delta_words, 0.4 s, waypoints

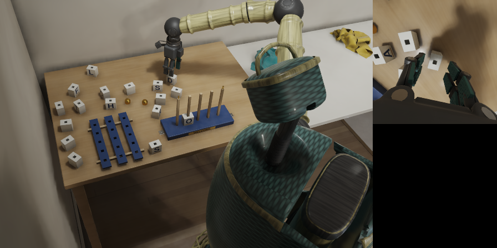R -1 1087 1329, -1 100 0, 47 0 89, 56. Base. Camera 1178, 5 75 67, 100 -6 0

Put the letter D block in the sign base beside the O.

R right 1 down 38 ccw 1 B500500500
